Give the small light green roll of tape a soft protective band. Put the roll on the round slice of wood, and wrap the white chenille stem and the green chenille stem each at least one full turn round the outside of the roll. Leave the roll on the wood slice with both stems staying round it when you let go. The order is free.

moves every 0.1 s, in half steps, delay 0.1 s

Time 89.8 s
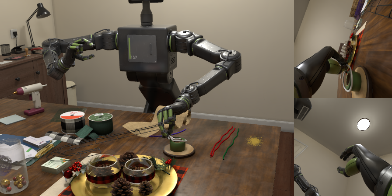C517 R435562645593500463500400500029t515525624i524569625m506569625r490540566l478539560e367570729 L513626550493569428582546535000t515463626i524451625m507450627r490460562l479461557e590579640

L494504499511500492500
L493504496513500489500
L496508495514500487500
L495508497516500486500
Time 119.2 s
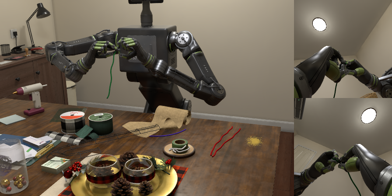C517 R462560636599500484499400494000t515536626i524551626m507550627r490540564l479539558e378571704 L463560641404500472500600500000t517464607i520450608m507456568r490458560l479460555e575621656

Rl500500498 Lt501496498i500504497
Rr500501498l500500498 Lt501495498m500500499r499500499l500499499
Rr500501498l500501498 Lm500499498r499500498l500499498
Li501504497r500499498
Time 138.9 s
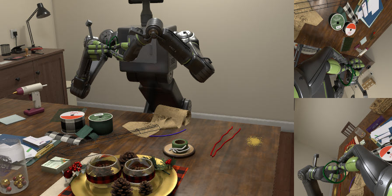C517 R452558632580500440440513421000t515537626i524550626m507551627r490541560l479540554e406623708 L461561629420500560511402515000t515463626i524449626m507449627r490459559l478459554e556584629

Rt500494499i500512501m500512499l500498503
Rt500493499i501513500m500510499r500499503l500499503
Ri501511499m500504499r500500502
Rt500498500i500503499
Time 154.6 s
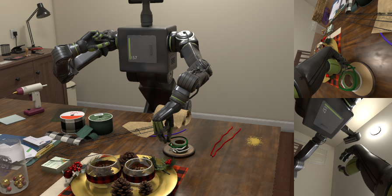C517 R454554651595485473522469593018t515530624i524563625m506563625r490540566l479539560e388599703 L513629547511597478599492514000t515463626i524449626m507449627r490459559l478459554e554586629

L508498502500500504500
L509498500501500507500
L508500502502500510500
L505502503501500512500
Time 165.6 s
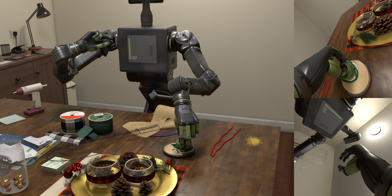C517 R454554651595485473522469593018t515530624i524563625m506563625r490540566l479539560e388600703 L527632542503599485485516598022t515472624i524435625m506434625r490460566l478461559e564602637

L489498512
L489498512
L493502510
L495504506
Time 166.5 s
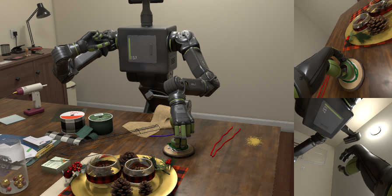C517 R454554651595485473522469593018t515530624i524563625m506563625r490540566l479539560e388600703 L524632545503599485485516598022t515471624i524435625m506434625r490460566l478461559e564603638

L506494497
L504492497
L503488499
L502486501
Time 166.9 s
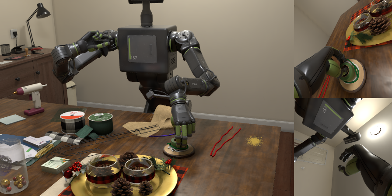C517 R454554651595485473522469593018t515530624i524563625m506563625r490540566l479539560e388600703 L525631544503599485485516598022t515471624i524435625m506434625r490460566l478461559e564603637

L502484501
L500482500
L499478502
L498476504
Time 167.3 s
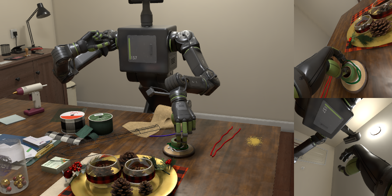C517 R454554651595485473522469593018t515530624i524563625m506563625r490540566l479539560e388600703 L525628544503599485485516598022t515472624i524435625m506434625r490460566l478461559e564601637

L501472503
L500472504
L498474504
L498480504
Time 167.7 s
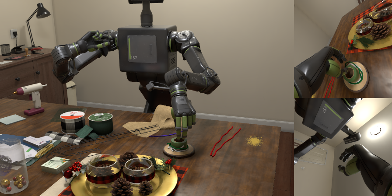C517 R454554651595485473522469593018t515530624i524563625m506563625r490540566l479539560e388600703 L525623544503599484484516598022t515472624i524435625m506434625r490460566l478461559e564600636

L498488504
hold
hold
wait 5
L500478509t500512500i500488500m500488500
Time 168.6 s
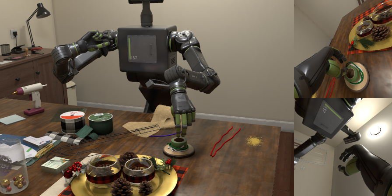C517 R454554651595485473522469593018t515530624i524563625m506563625r490540566l479539560e388600703 L525621544503599485484516598022t515472624i524435625m506434625r490460566l478461559e564599636

L502456517498502499500t500520500i500480500m500480500
L504438531493504501500
L506436544487508500500t500511500e544494511
L510438555480510499500
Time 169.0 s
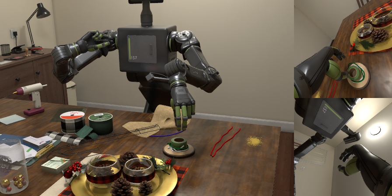C517 R454554651595485473522469593018t515530624i524563625m506563625r490540566l479539560e388600703 L525614548502598482486518597056t515488624i524418626m506417625r490460566l478461559e567598636

L509442561477512497500
L506450557479512498500
L505456550480512499500
L506462541485510499500
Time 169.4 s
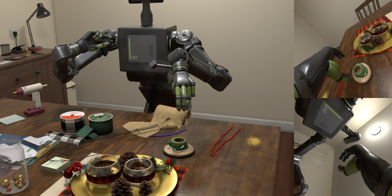C517 R454554651595485473522469593018t515530624i524563625m506563625r490540566l479539560e388599703 L526601559501594466495534594063t515492624i524415625m506414625r490460566l478461559e579598641

L506470532489506499500
L503482520494504499500
hold
hold
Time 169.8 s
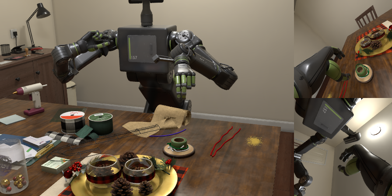C517 R454554651595485473522469593018t515530624i524563625m506563625r490540566l479539560e388599703 L527595566500591458500542591063t515492624i524415625m506414625r490460566l478461559e585598644

hold
hold
hold
hold
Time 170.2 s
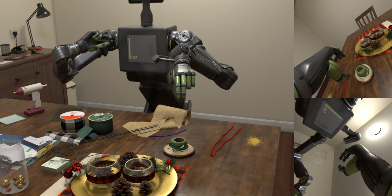C517 R454554651595485473522469593018t515530624i524563625m506563625r490540566l479539560e388599703 L527595566500591458500542591063t515492624i524415625m506414625r490460566l478461559e585598644

hold
hold
hold
hold
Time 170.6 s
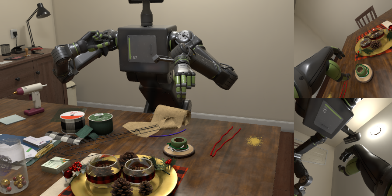C517 R454554651595485473522469593018t515530624i524563625m506563625r490540566l479539560e388599703 L527595566500591458500542591063t515492624i524415625m506414625r490460566l478461559e585598644

hold
hold
hold
hold
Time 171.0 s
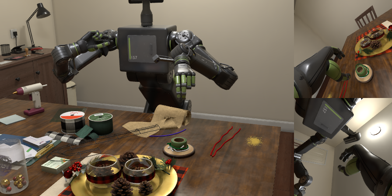C517 R454554651595485473522469593018t515530624i524563625m506563625r490540566l479539560e388599703 L527595566500591458500542591063t515492624i524415625m506414625r490460566l478461559e585598644

done
